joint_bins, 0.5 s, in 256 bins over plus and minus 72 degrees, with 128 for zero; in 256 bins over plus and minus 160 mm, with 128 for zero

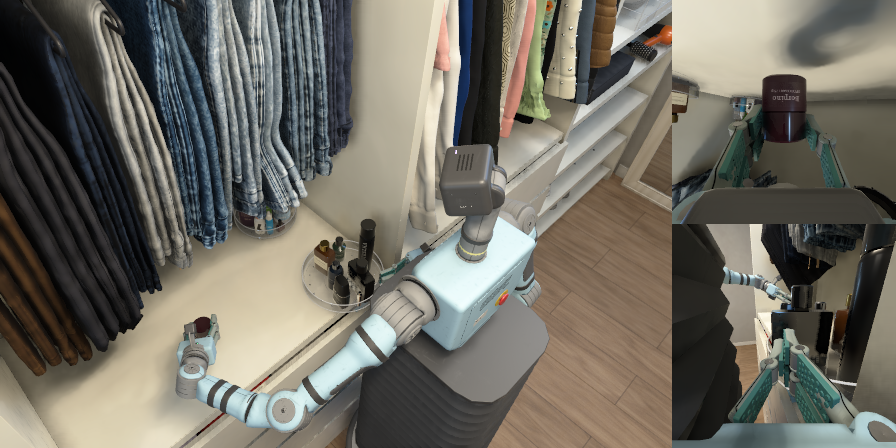R joints -22 10 112 101 -69 89, 263 -31 72, 29 96 4, 96 -29 0, 0. L joints 8 63 66 123 -61 107, 461 458 110, 71 -54 -45, 57 81 -8, 49. Torso joints 402. Camera -326 766 1377, 48 -47 -74, -69 -72 2

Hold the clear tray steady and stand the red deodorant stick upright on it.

128 128 128 128 128 128 0 144 108 136 113 94 124 84 128
